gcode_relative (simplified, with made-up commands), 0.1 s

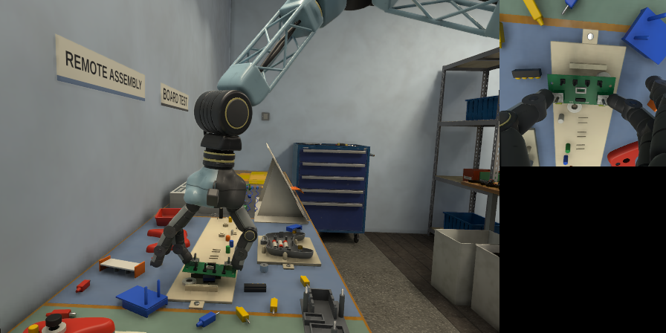R 685 -263 856, 7 -2 -100, 96 -27 7, 76, tips 0 -54 176, 30 95 176, 0 45 175, -30 95 176. Camera 775 347 1103, -26 -96 -11, -97 26 3

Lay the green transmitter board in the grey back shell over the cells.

G91 G1 X-14.7 Y-9.9 Z5.6 A0.2 B0.3 C-5.2 S61.6
